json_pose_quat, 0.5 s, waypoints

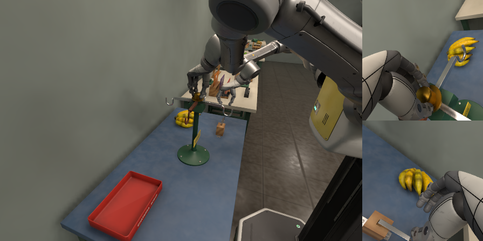R 492 -343 190, 0 0 -100, 100 -1 0, 36, tips 14 25 134, 26 77 135, 7 77 135, -10 43 71. L 580 -24 338, 0 0 -100, -83 55 1, 25, tips 15 -31 134, 26 -72 135, 7 -72 135, -12 -47 60. Base. Camera 387 704 616, 30 -82 -48, -93 -36 3
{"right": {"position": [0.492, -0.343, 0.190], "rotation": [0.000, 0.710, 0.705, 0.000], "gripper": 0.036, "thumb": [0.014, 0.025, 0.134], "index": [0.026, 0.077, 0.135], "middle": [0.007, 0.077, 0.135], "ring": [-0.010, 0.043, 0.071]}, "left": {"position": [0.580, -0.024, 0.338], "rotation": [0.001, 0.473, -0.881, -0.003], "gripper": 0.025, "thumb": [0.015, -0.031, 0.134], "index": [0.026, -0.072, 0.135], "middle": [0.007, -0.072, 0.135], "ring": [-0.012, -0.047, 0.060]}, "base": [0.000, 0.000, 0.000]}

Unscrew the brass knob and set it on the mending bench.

{"right": {"position": [0.491, -0.344, 0.190]}, "left": {"position": [0.583, -0.024, 0.339], "rotation": [-0.002, 0.865, -0.501, 0.000], "gripper": 0.010, "thumb": [0.017, -0.054, 0.127], "index": [0.024, -0.061, 0.132], "middle": [0.007, -0.061, 0.132], "ring": [-0.011, -0.046, 0.061]}}
